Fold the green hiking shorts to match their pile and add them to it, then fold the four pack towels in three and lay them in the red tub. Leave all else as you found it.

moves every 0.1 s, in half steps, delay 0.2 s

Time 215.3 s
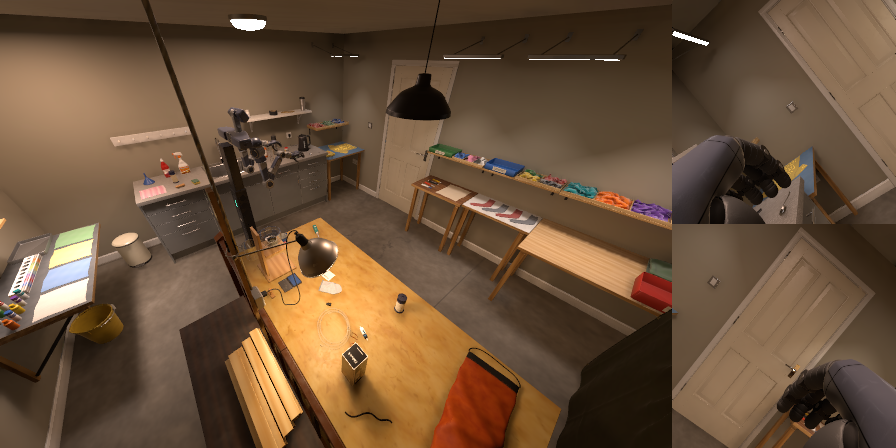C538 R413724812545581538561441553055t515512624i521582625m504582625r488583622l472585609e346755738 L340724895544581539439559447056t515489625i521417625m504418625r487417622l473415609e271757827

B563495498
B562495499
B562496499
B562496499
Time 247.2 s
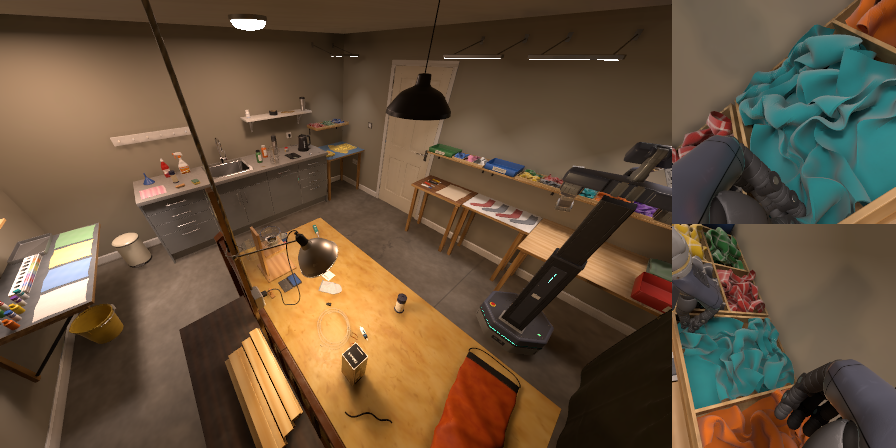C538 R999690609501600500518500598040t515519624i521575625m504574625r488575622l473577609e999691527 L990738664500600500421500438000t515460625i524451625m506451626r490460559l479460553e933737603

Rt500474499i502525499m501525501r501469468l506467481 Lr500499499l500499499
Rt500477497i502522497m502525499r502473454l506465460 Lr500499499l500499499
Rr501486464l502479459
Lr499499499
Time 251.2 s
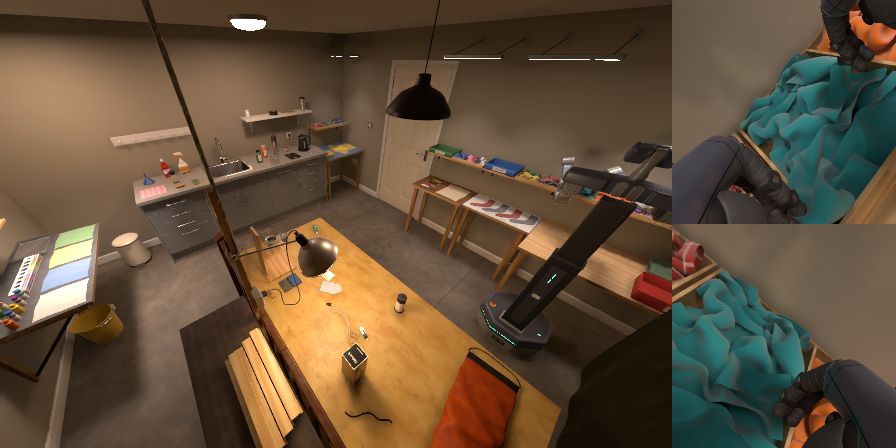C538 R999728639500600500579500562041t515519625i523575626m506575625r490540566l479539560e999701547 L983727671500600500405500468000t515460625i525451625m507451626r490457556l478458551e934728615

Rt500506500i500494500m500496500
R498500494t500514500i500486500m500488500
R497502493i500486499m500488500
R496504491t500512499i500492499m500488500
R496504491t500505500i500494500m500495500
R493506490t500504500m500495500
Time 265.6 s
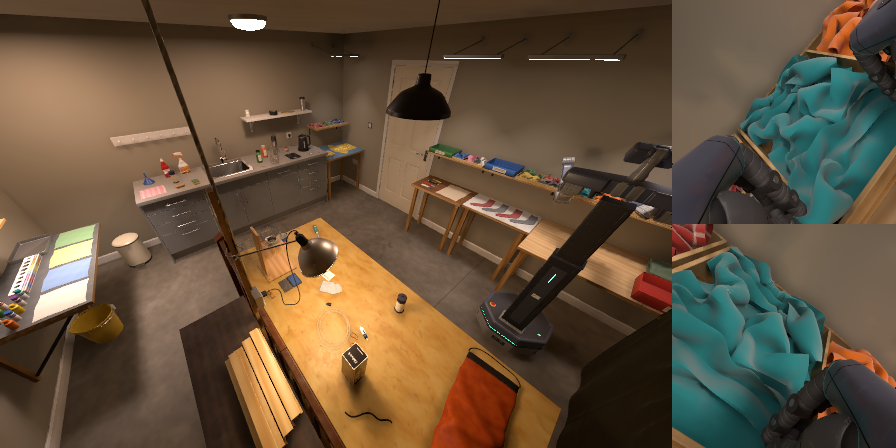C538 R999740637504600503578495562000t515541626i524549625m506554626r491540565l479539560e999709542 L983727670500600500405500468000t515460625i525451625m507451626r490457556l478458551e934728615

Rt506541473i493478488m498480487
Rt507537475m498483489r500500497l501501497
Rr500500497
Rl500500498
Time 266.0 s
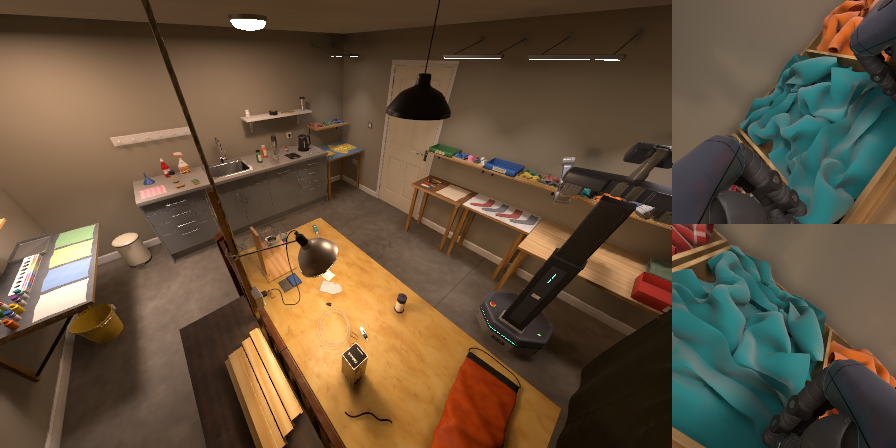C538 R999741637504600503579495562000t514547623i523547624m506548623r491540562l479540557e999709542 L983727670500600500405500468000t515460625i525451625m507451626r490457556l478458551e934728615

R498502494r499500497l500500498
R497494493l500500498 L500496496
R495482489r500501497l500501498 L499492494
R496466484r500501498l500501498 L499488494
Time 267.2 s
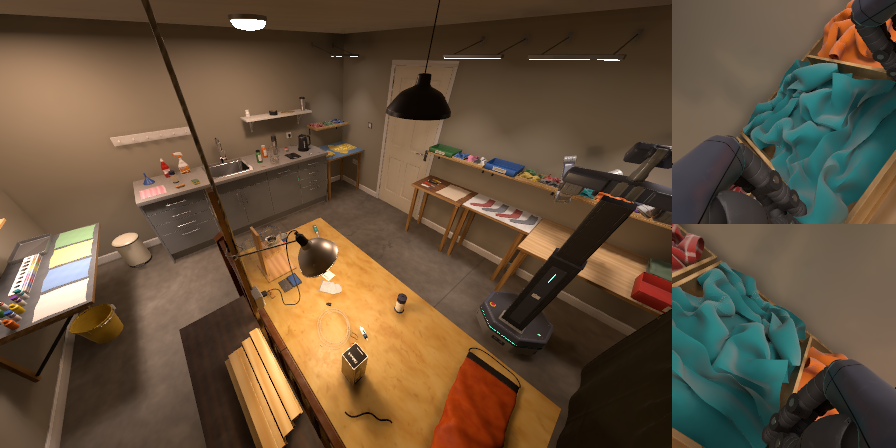C538 R999730633504600503579495562000t515547623i524550625m506549624r490542558l478541552e999706542 L983724669500600500405500468000t515460625i525451625m507451626r490457556l478458551e935727615

Rt502509495i498495498m499497499r500501498
Rt501504497i499497499m499499500r500501498l500500499
R499494483503498503500t501500498i500501500m500502500r500500499 L499494494499502498500
R501488467509496505500t500486501i501512502m500513502r500499502l501498503 L501486491500502496500
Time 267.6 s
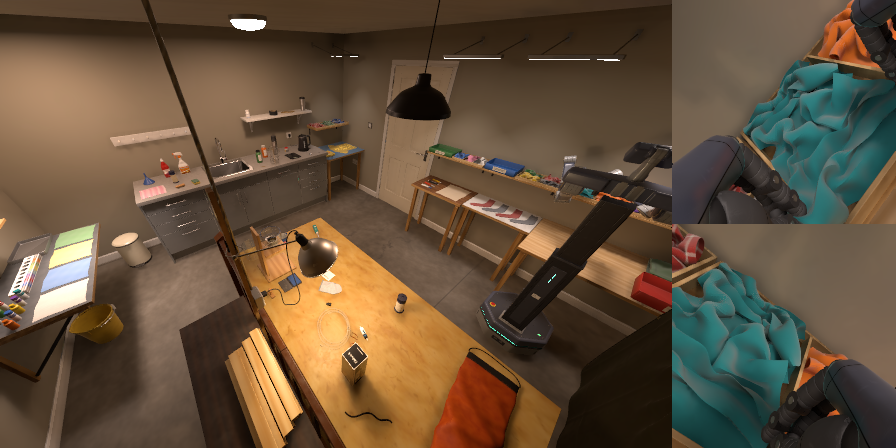C538 R999730633504600502579495562000t515548622i525550625m504549624r490543555l478542550e999706542 L983724669500600500405500468000t515460625i525451625m507451626r490457556l478458551e935727615

R505480450514494507500t500473502i501523502m501525503r500498506l501497507e532524447 L502476488502502490500
R505472435520492511500t499472502i502521501m499523502r500498507l501498506 L502470484503504488500
R505468424523488514500t500482501i500515499m501515500 L503464481505504487500
R505468420523486514500t500493500i498506499m501505499l500500502 L503462481505504485500
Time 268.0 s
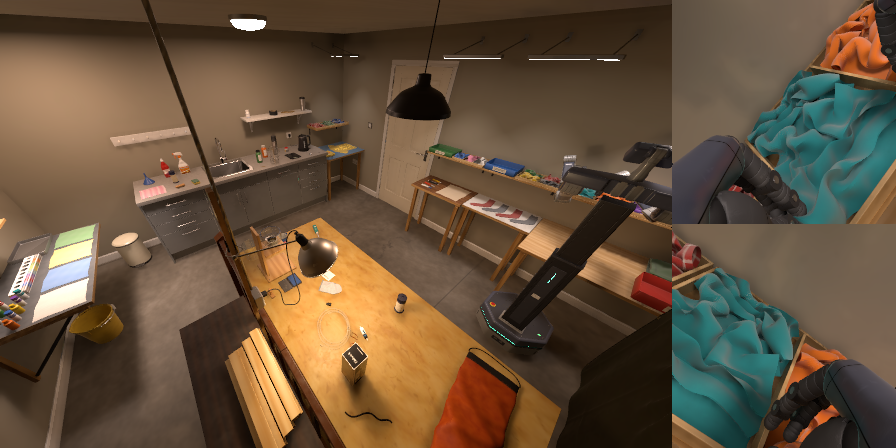C538 R999726624498599513576493564030t515525624i527569627m504570627r490541560l478539556e999712531 L984719668507600501405507470000t515460625i525451625m506451626r490457556l478458551e935726615

R506468421524488516500t500499500r500500502 L502462480504504483500
R503472425526488515500m501500500r500500502l500500502 L504462479504504483500e513498490
R501478430526486515500r500500502 L504464479505504485500
R500484435524486516500r500500502l501500502e483548429 L504462479505504485500
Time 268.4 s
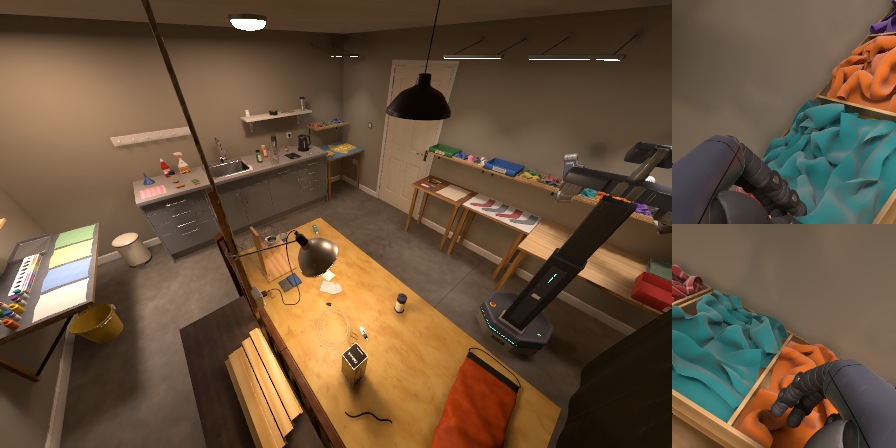C538 R999719608485594531571488570042t515518624i525575626m505575626r490541563l478539558e999724513 L985711664519598504406519473000t515460625i525451625m506451626r490457556l478458551e937726613

R501490441524494516500t500501501i499499499m501499499r500500502e474546435 L503462477504504483500
R498498444524502516500 L505464476504504483500
R497500447522508517500 L504464474505504485500
R496502450520514517500 L504462472503504486500
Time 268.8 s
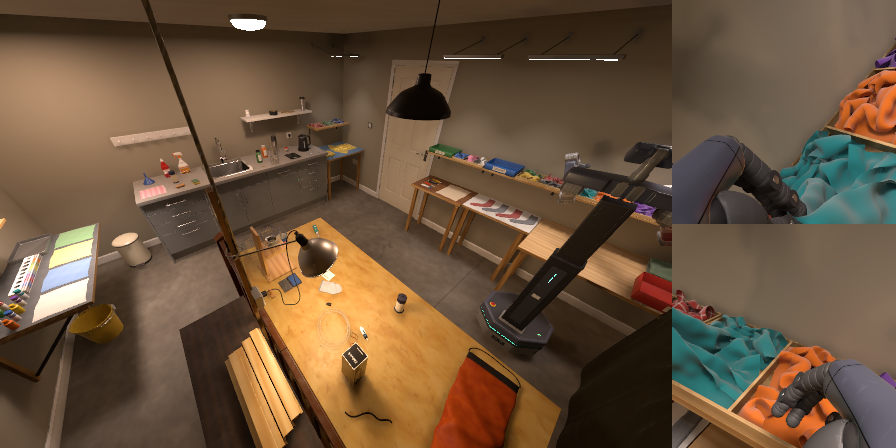C538 R999716595473584548569482570040t515519624i524574625m506574625r490541566l479539560e999736498 L987703659531595507408532477000t515460625i525451625m506451625r490457556l478458551e939726612

R494502450518518516500 L505462472503504486500
R495502452518518516500 L506462469503504488500
R496502454520518517500 L506462469502504488500
R496502454520518517500 L506462467502504488500
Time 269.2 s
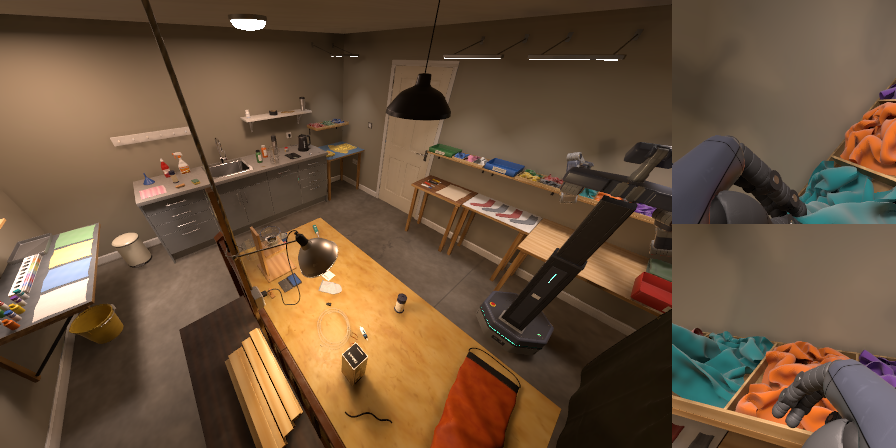C538 R999716585470571563579482558040t515519624i524574625m506574625r490541566l479539560e993746490 L989694653541591508411541481000t515460625i525451625m506451625r490457556l478458551e941725610

R495502457519518518500 L507464465502504488500
R494502459519518518500 L507466465502504488500
R493504462520518516500 L507466465502502488500
R493504464520518516500 L507466465502502488500
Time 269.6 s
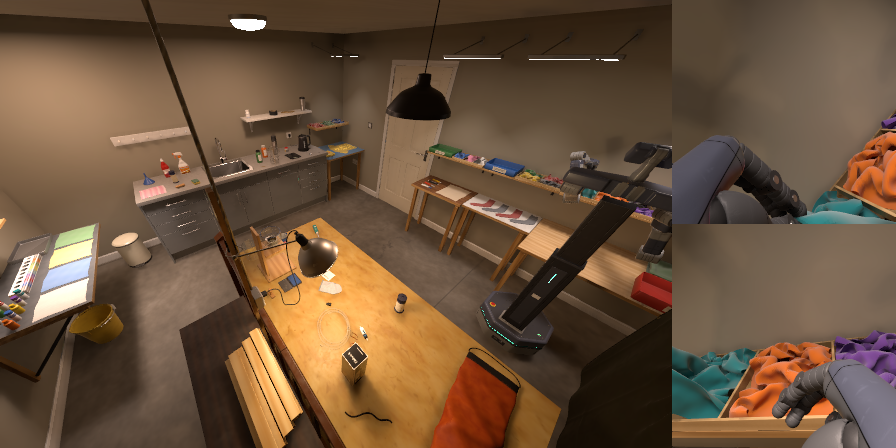C538 R999716576471556577589486543040t515519624i524574625m506574625r490541566l479539560e975754487 L991686646549587508415549484000t515460625i525451625m506451625r490457556l478458551e944723608

R491502465519518518500 L507468465502504488500
R491502469519518518500 L506468463502504488500
R491504473520516516500 L507470465502502490500
R491504478517514515500 L506474467502502490500
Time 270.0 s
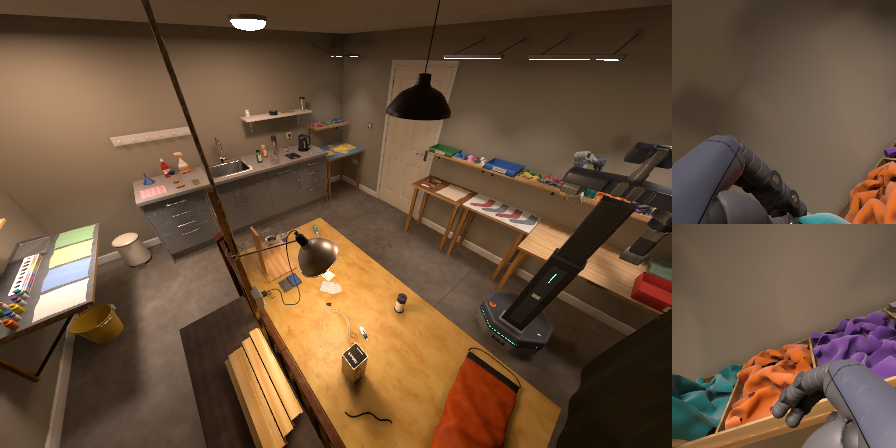C538 R999716569477540589596493528040t515519624i524574625m506574625r490541566l479539560e954757488 L994679638556582508419557486000t515460625i525451625m506451625r490457556l478458551e946722605

R490502482514512513500 L504478472501502493500
R493500488511510511500 L503484477502502495500
R495500493507506506500 L501490487500502496500e508496488
R497500497 L499496494
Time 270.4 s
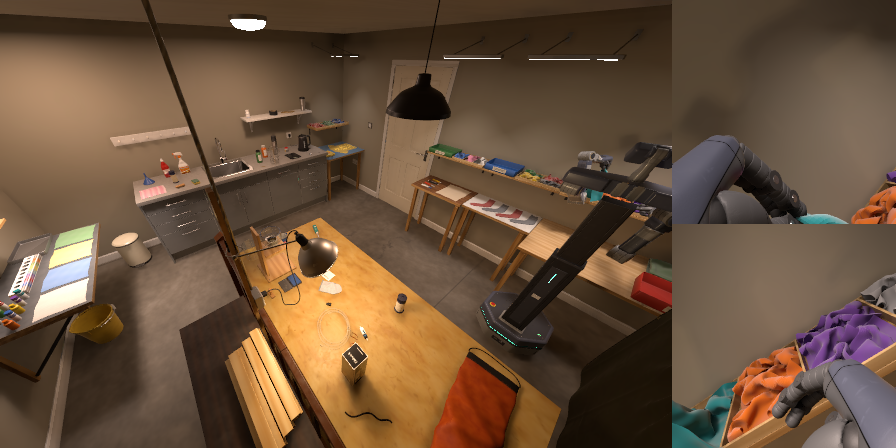C538 R999717565482528594598500518040t515519624i524574625m506574625r490541566l479539560e939755491 L995674632561579509422561488000t515460625i525451625m506451625r490457556l478458551e948721602

hold
hold
hold
hold
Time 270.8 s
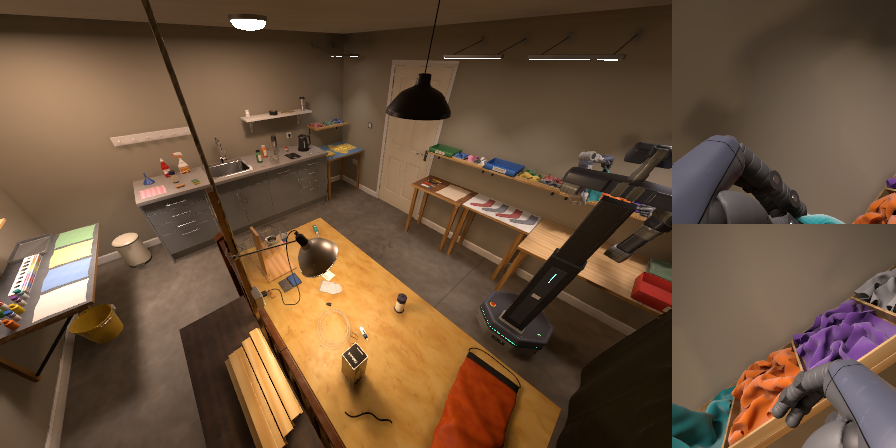C538 R999717565483526595598501518040t515519624i524574625m506574625r490541566l479539560e938755491 L996674632561579508422562488000t515460625i525451625m506451625r490457556l478458551e949721601

hold
R496498500 L496498500
L496498500
hold
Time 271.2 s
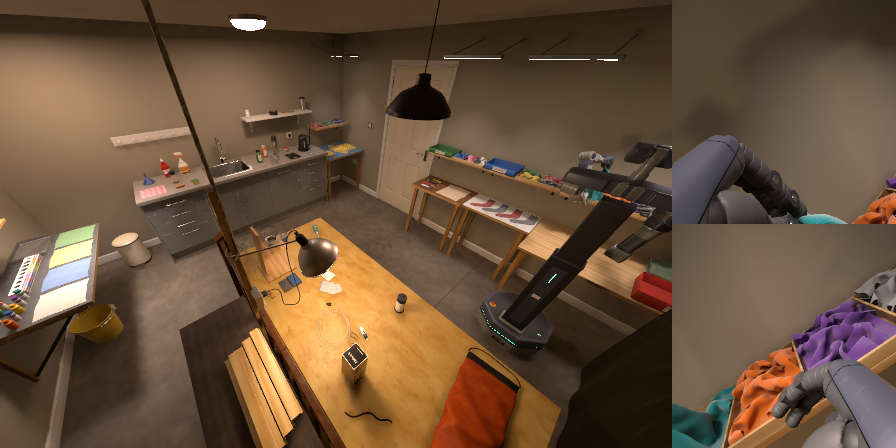C538 R999717565483527595598500518040t515519624i524574625m506574625r490541566l479539560e938755491 L996674632561579508422562488000t515460625i525451625m506451625r490457556l478458551e949721601

R497500499
hold
hold
hold
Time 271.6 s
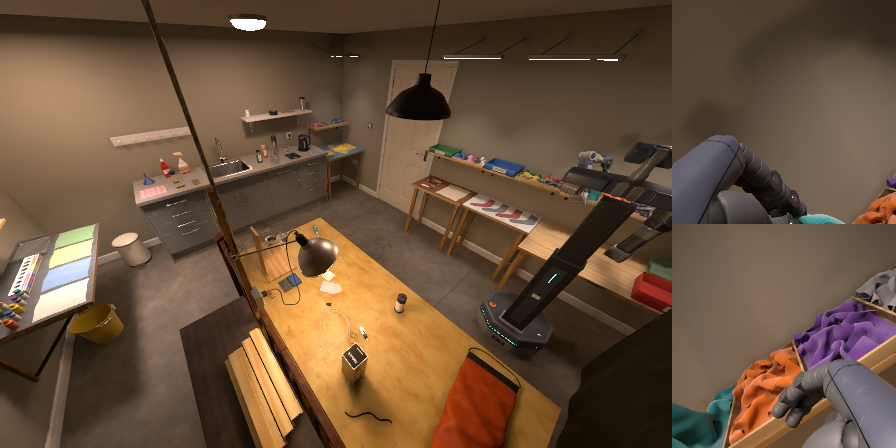C538 R999717565483527595598500518040t515519624i524574625m506574625r490541566l479539560e937755491 L995674632561579508422562488000t515460625i525451625m506451625r490457556l478458551e949721601

hold
hold
hold
hold
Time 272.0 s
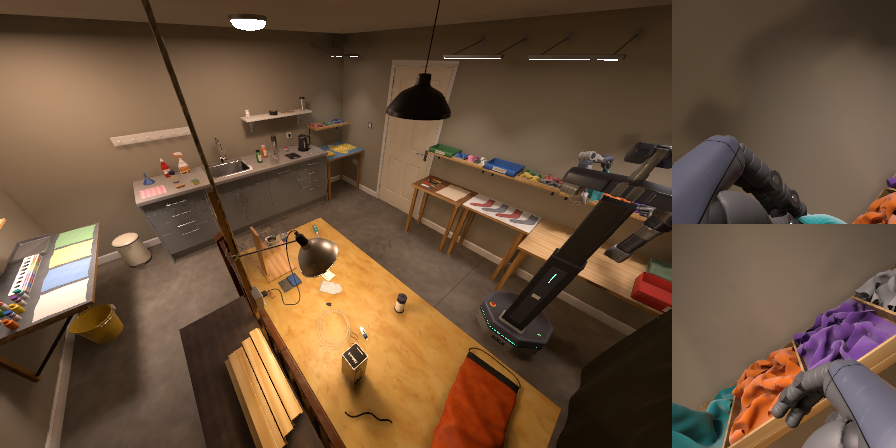C538 R999717565483527595598500518040t515519624i524574625m506574625r490541566l479539560e937755491 L995674632561579508422562488000t515460625i525451625m506451625r490457556l478458551e949721601

hold
hold
hold
R499502498502498499500 L495496493502504499500
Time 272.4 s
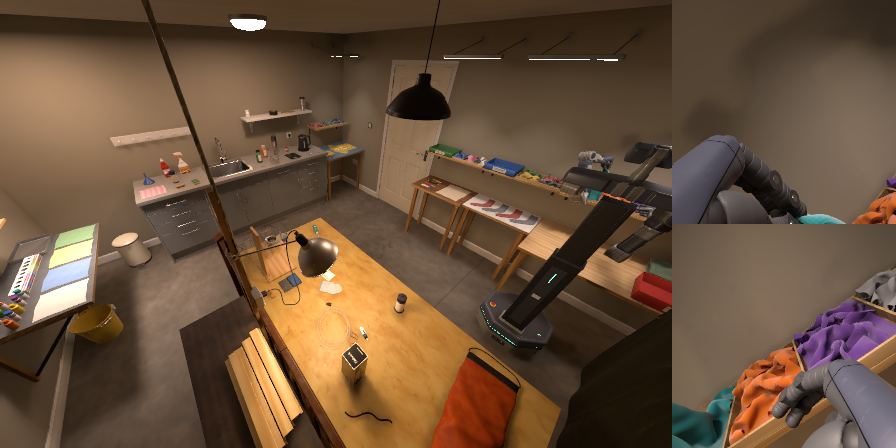C538 R999717565483527595598500518040t515519624i524574625m506574625r490541566l479539560e937755491 L995674632561579508422562488000t515460625i525451625m506451625r490457556l478458551e949721601

R499506498503494501500 L492494486502508499500
R498510496503490503500 L490494481499510498500
R500512496505488502500 L490492476499512498500
R500514496507486501500 L488492472499516498500
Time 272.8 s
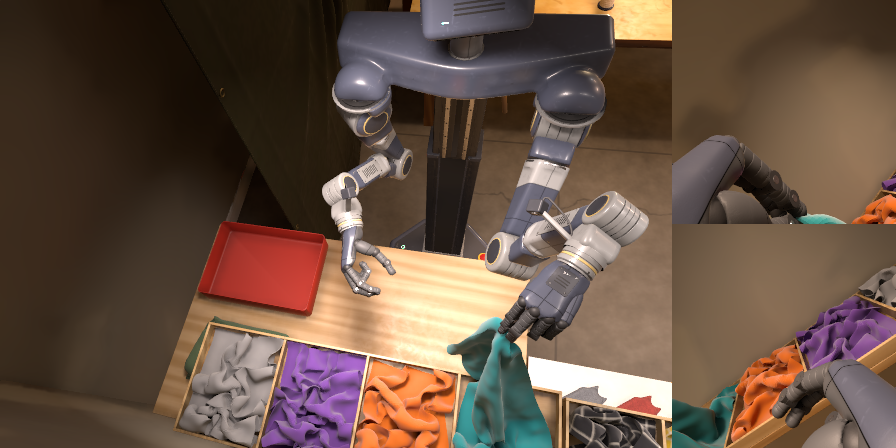C562 R488737334576525440438501421040t515519624i524574625m506574625r490541566l479539560e499774438 L542692295455578457555562555000t515460625i525451625m506451625r490457556l478458551e559739345

R497516503495484494500 L491490531497518503500
R497516503497484495500 L492490533497518503500e507498496
R498516501497486495500 L492490533499518502500e519502491
R499516502497484495500 L493492531499516502500e525504493
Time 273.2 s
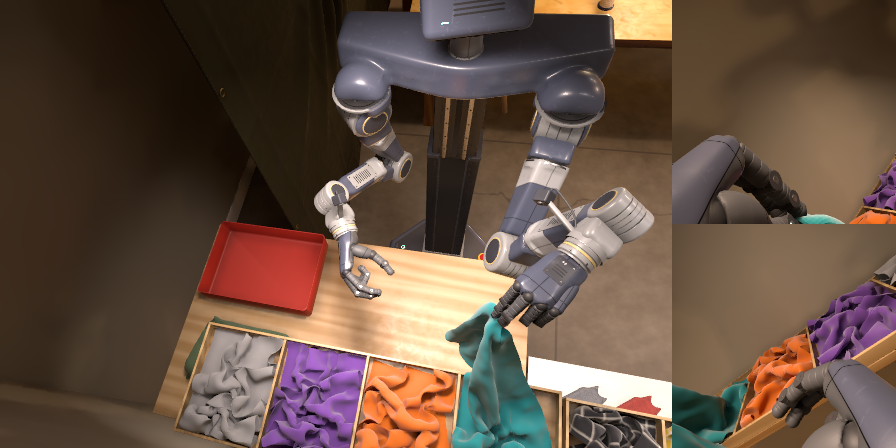C562 R488740335584520449448501415040t515519624i524574625m506574625r490541566l479539560e497774436 L539690302449577461561564547000t515460625i525451625m506451625r490457556l478458551e559738345

R499514504495484494500 L491490531499516504500i492521489e525506493
R497514503496484493500 L491490531499518504500e525504493
R498516501498484493500 L493492531499518502500e525504493
R498514501497486495500 L492492529498516501500e524504495
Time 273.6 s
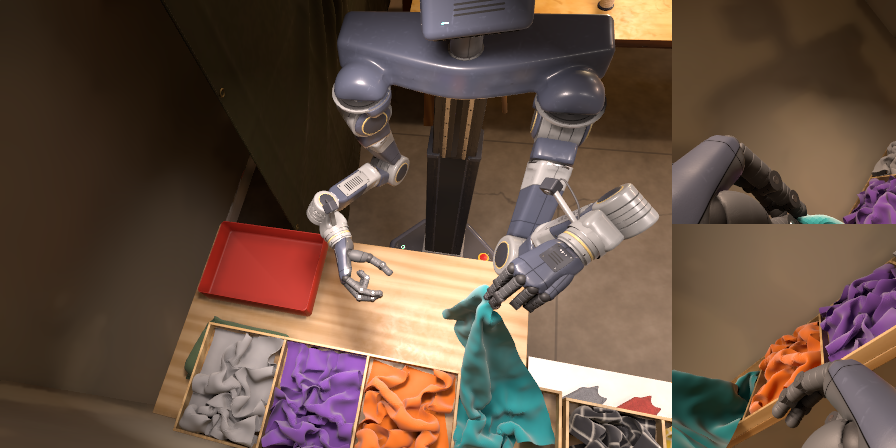C562 R487743335590514459459501409040t515519624i524574625m506574625r490541566l479539560e494775434 L537688308443575468565566538000t514460625i524451625m506451625r490457556l478458551e565739343

R497512503497488495500 L492492527498516501500e522506496
R499510504497490497500 L495492524499512502500e518504497
R501508502497492497500 L497494518499508502500e513504498
L499498510499506502500
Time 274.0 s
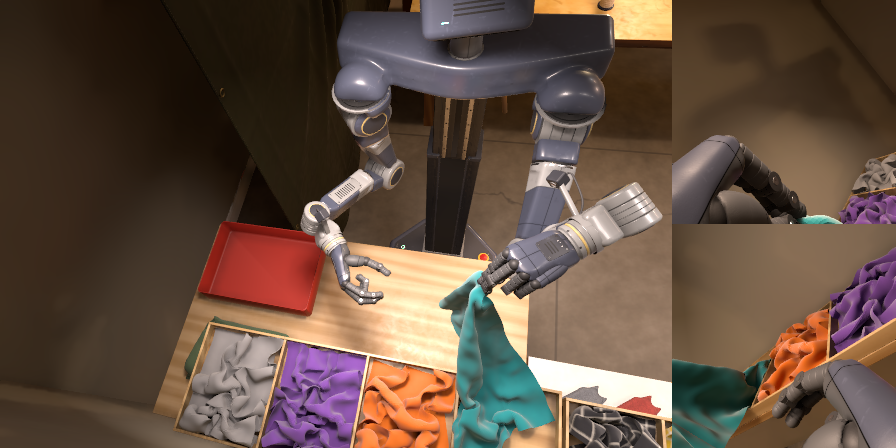C562 R487746335594510468468500405040t515519624i524574625m506574625r490541566l479539560e491775432 L535687314439575474568567530000t514460625i524452625m506451625r490457556l478458551e570739342

hold
hold
hold
hold
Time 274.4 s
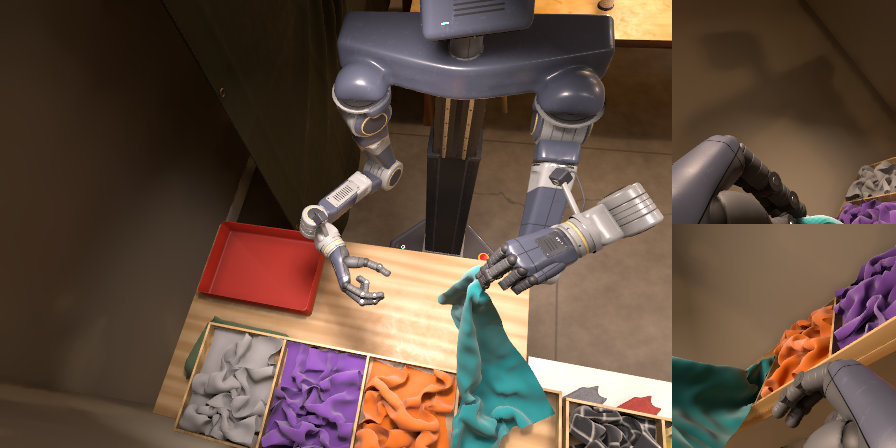C562 R487747335595509470469500405040t515519624i524574625m506574625r490541566l479539560e491775432 L535687315438574475568567528000t514460625i524452625m506451625r490457556l478458551e570740342

hold
hold
hold
hold
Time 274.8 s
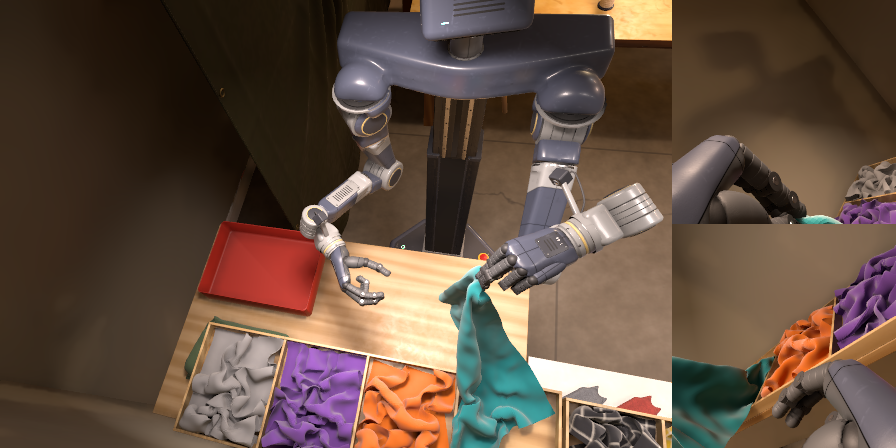C562 R487747336595509470469500405040t515519624i524574625m506574625r490541566l479539560e491775432 L535687315438574475568567528000t514460625i524452625m506451625r490457556l478458551e570740342

hold
hold
hold
hold
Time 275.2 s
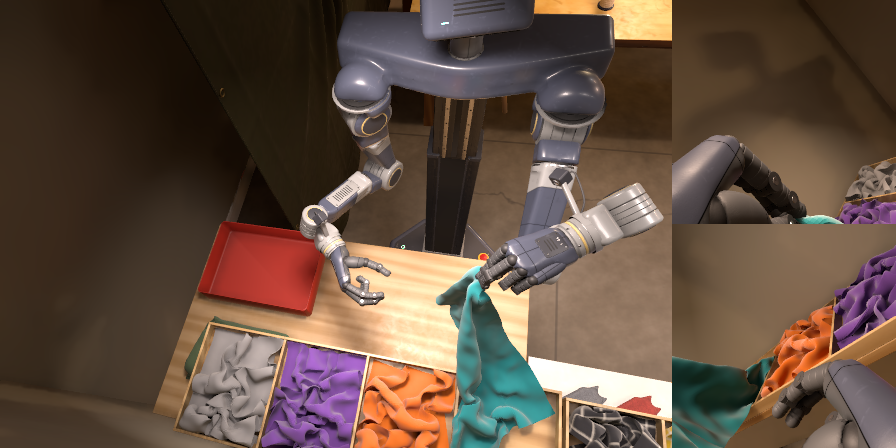C562 R487747335595509470469500405040t515519624i524574625m506574625r490541566l479539560e491775432 L535687315438574475568567529000t514460625i524452625m506451625r490457556l478458551e570740342

hold
hold
hold
hold
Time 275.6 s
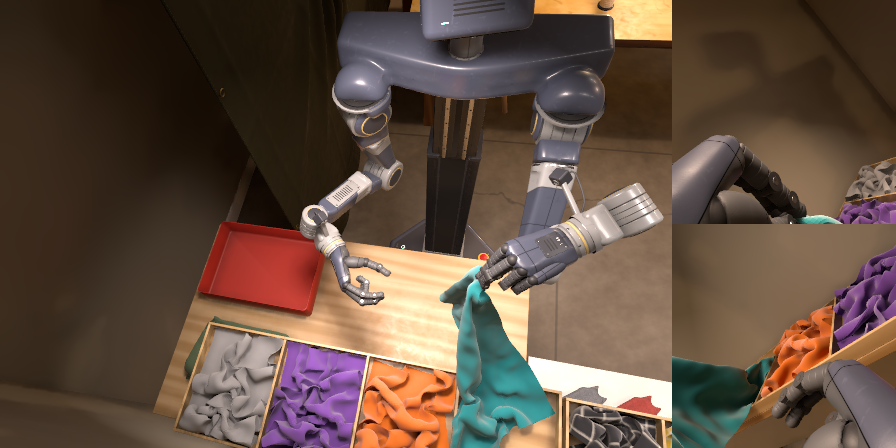C562 R487747335595509470469500405040t515519624i524574625m506574625r490541566l479539560e491775432 L535687315438574475568567528000t514460625i524452625m506451625r490457556l478458551e570740342

hold
hold
hold
hold
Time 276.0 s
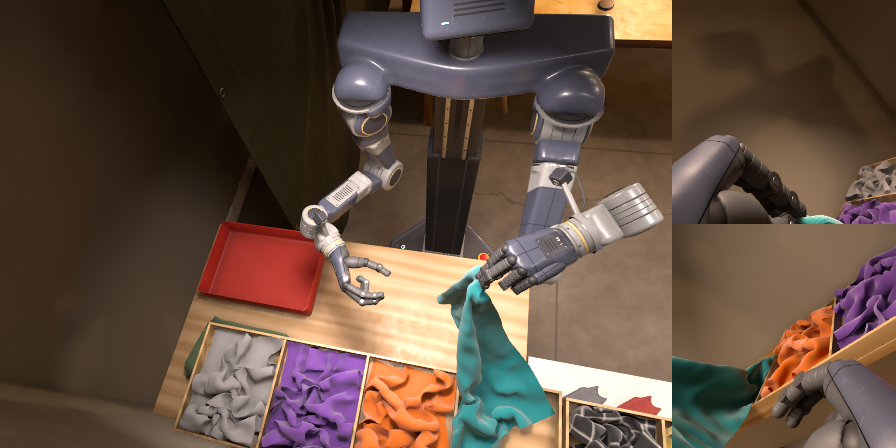C562 R487747335595509470469500405040t515519624i524574625m506574625r490541566l479539560e491775432 L535687315438574475568567528000t514460625i524452625m506451625r490457556l478458551e570740342

hold
hold
hold
hold
hold
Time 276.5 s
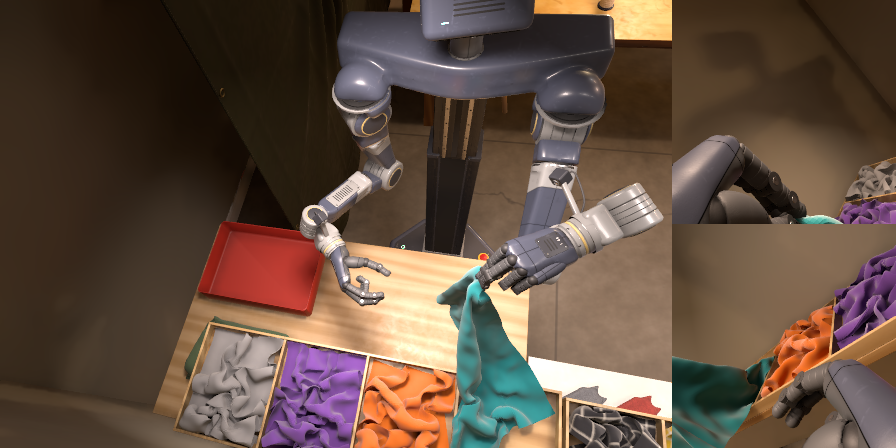C562 R487747335595509470469500405040t515519624i524574625m506574625r490541566l479539560e491775432 L535687315438574475568567528000t514460625i524452625m506451625r490457556l478458551e570740342

hold
hold
hold
hold
hold
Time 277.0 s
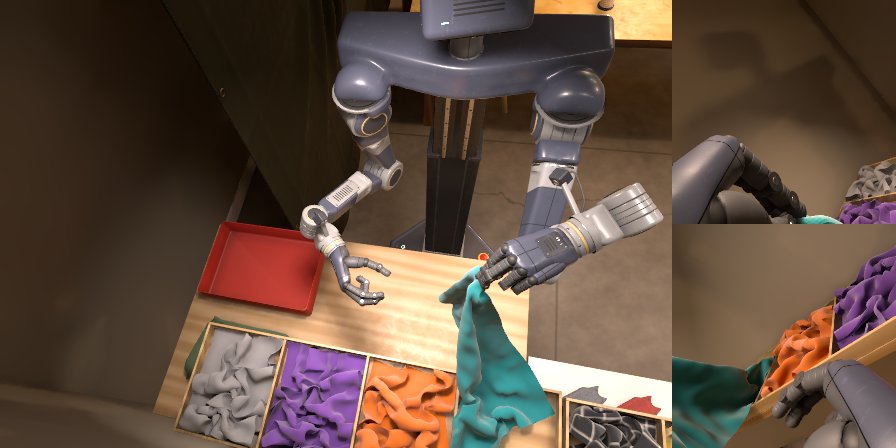C562 R487747335595509470469500405040t515519624i524574625m506574625r490541566l479539560e491775432 L535687315438574475568567528000t514460625i524452625m506451625r490457556l478458551e570740342

hold
hold
hold
hold
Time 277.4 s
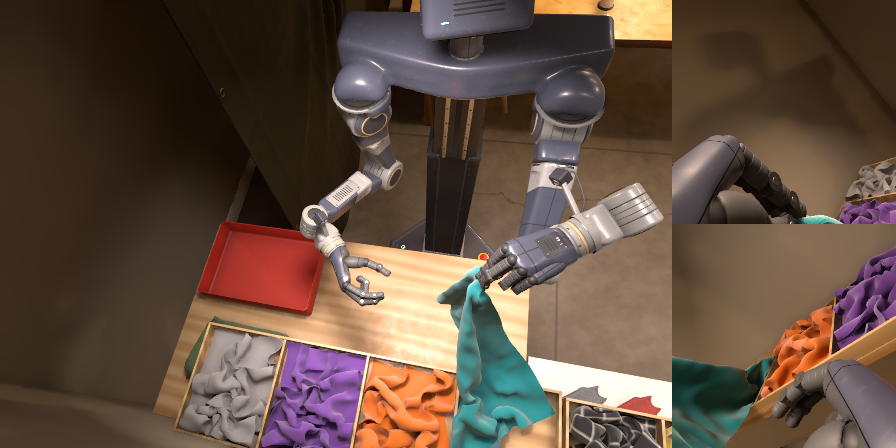C562 R487747335595509470469500405040t515519624i524574625m506574625r490541566l479539560e491775432 L535687315438574475568567528000t514460625i524452625m506451625r490457556l478458551e570740342

hold
hold
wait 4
R519502506500506500500e515496521
R540508507500512500500
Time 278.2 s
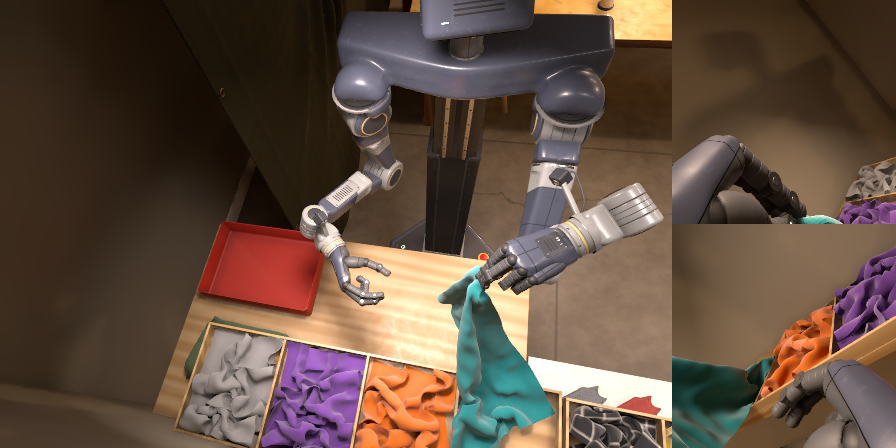C562 R487747335595509470469500405040t515519624i524574625m506574625r490541566l479539560e491775432 L535687315438574475568567528000t514460625i524452625m506451625r490457556l478458551e570740342

R561512512500518500500
R571512514500524500500
R575512514500524500500
R571512512500524500500
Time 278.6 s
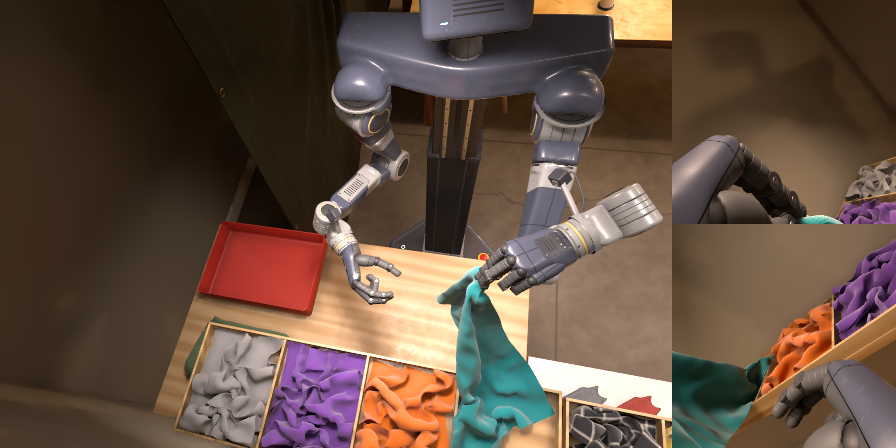C562 R497749336591509460459500409040t515519624i524574625m506574625r490541566l479539560e503771445 L535687315438574475569567529000t514460625i524452625m506451625r490457556l478458551e570740342

R559510511500520500500 L499498502
R543508508500516500500
R523504507
R507500504
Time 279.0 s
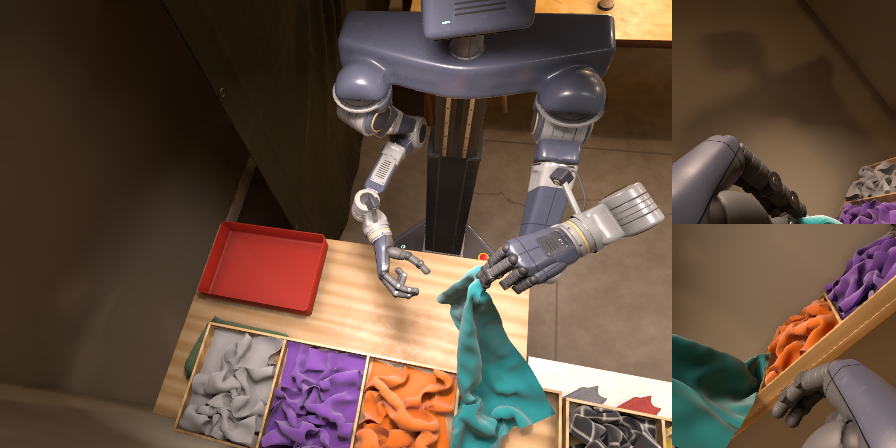C562 R511751338583509445445500416040t515519624i524574625m506574625r490541566l479539560e513762460 L535686315438574475568567528000t514460625i524452625m506451625r490457556l478458551e570740342

hold
hold
hold
hold
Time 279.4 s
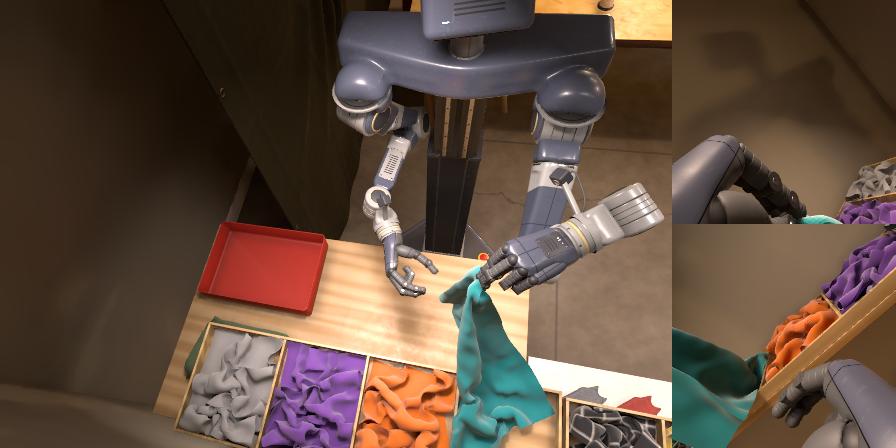C562 R513752338582509444443500418040t515519624i524574625m506574625r490541566l479539560e513761461 L535686315438574475568567529000t514460625i524452625m506451625r490457556l478458551e570740342

R497500503
hold
hold
hold
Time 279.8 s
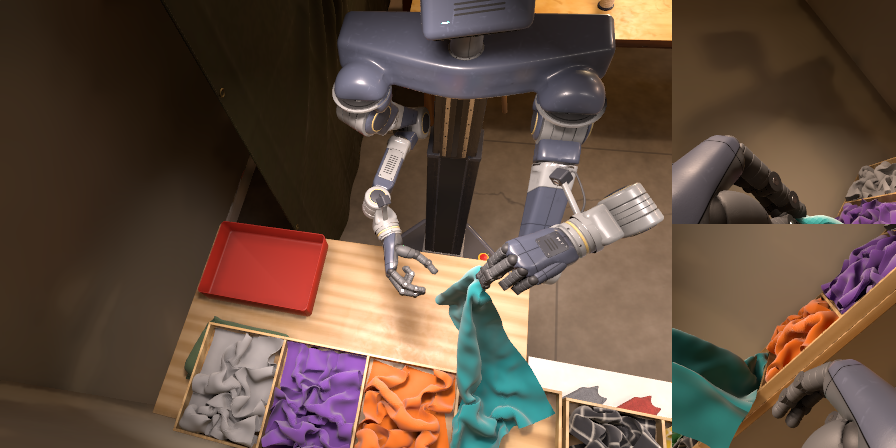C562 R512752338582509444443500418040t515519624i524574625m506574625r490541566l479539560e513761461 L535686315438574475568567528000t514460625i524452625m506451625r490457556l478458551e570740342

hold
hold
hold
R502502501497498495500t500504500i500496500m500496500
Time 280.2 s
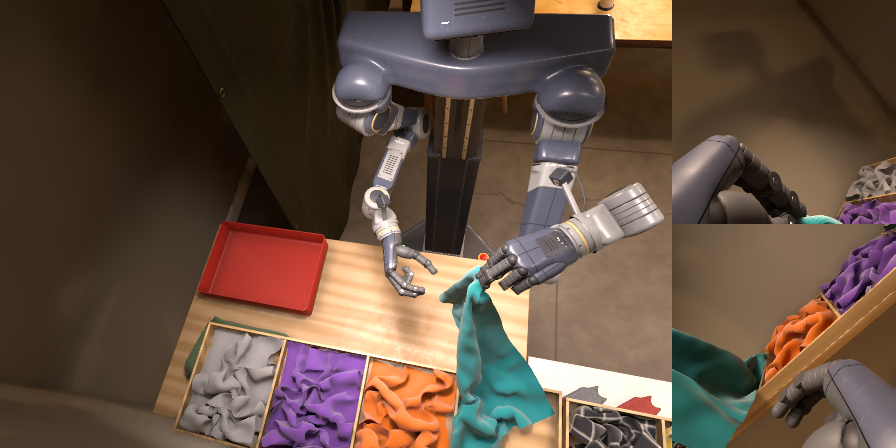C562 R512752338582509444443500418040t515519624i524574625m506574625r490541566l479539560e513761461 L535686315438574475568567529000t514460625i524452625m506451625r490457556l478458551e570740342

R502508499496494491500t500505500
R502512494493490488500t500505500i500496500m500496500
R500514492492486483500t500504499
R502516492492484479500t501516496i499492498m500493498r500500498l500500498
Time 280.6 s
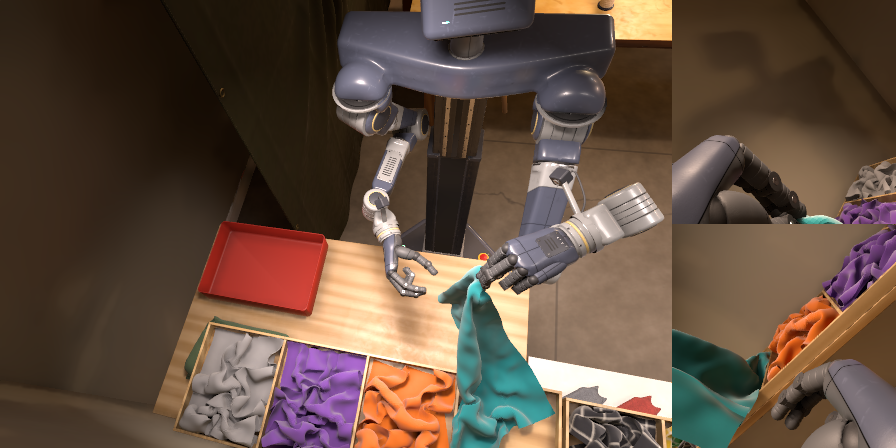C562 R513753338584504446446501416033t515523625i524571625m506571625r490541566l479539560e511763459 L535686315438574475568567528000t514460625i524452625m506451625r490457556l478458551e570740342

R505516491490484478500t500505499i500498500m500498500r500499500l500499500
R505514491490484478500t501513497i499494499m499494498r500500498l500500498
R505514491490482478500t499492502i501503501m500502501r500500501l500500501
R507512490490482478500
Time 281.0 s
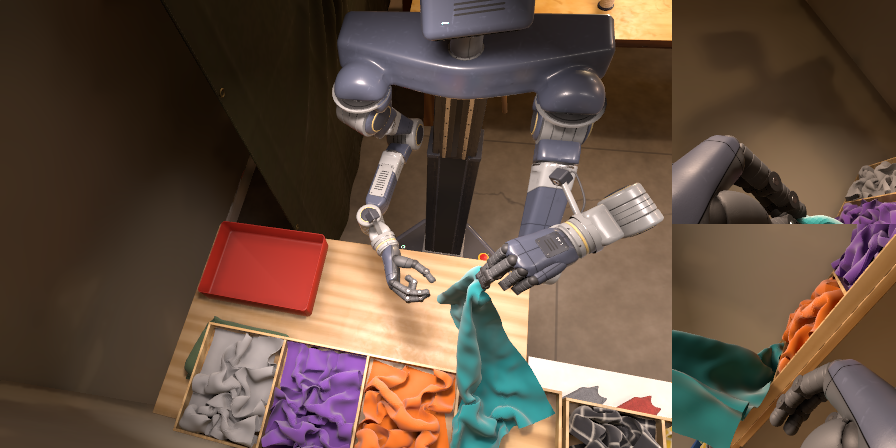C562 R514756336589487457457503410018t516533622i523566625m506566624r490540565l479539559e507767453 L535686315438574475568567529000t514460625i524452625m506451625r490457556l478458551e570740342

R507510490490484478500
R509508490492484479500
R509506490492484479500
R509506490492484477500
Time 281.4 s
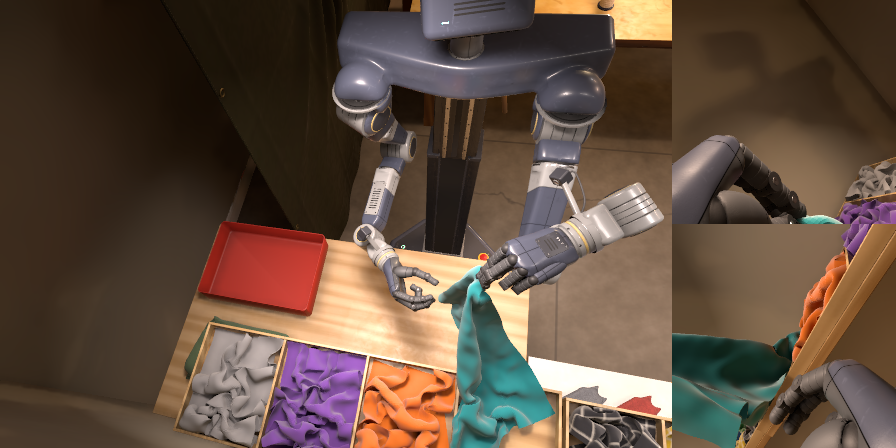C562 R516758333590469471470502405026t515526624i524568625m506568625r490540566l479539560e501771446 L535686315438574475568567529000t514460625i524452625m506451625r490457556l478458551e570740342

R511504491495484476500
R511502491497484476500
R513502491498484477500
R515502490499484475500
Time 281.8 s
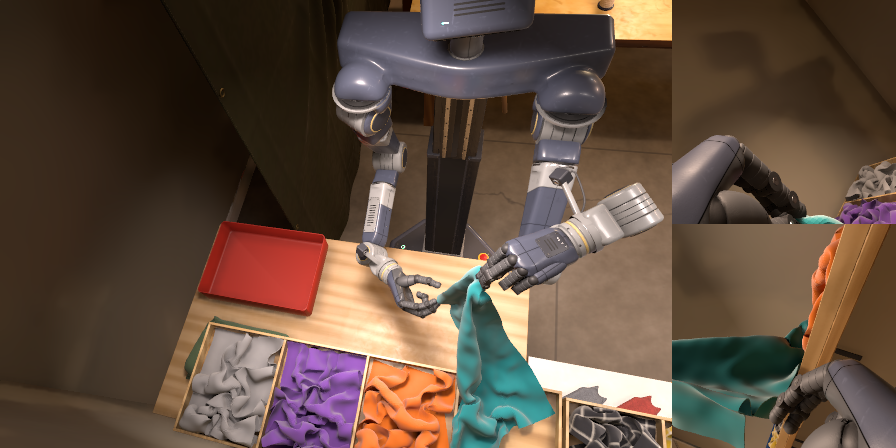C562 R518758331586451484482501402027t515526624i524568625m506568625r490540566l479539560e493774440 L535686315438574475568567529000t514460625i524452625m506451625r490457556l478458551e570740342

R515500490499484475500
R515500490498486477500
R515498490501486475500
R515498490501484475500
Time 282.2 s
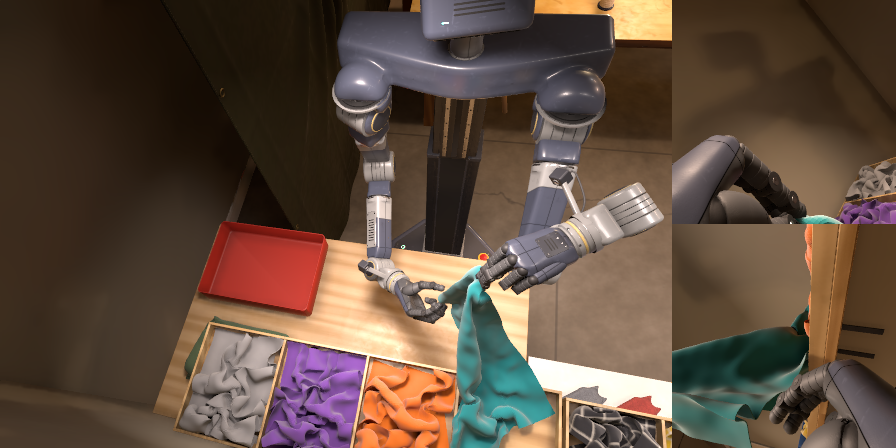C562 R521758329576436495495502400027t515526624i524568625m506568625r490540566l479539560e485776432 L535686315438574475568567529000t514460625i524452625m506451625r490457556l478458551e570740342

R517496490498484477500
R517494490498486477500
R515494492500488479500e489496457
R512494493499490483500e507498469
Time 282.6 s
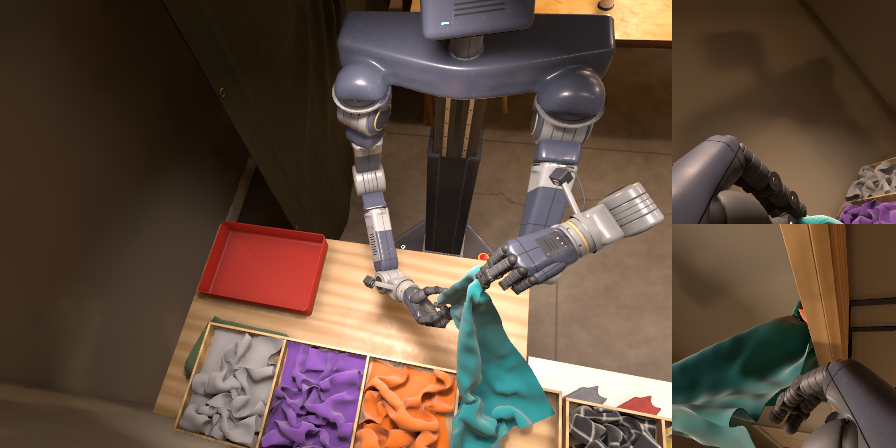C562 R524757326563422503508502400027t515526624i524568625m506568625r490540566l479539560e478775423 L535686315438574475568567529000t514460625i524452625m506451625r490457556l478458551e570740342

R511494497500492487500e514500479
R506496502500496494500e511500491
hold
hold
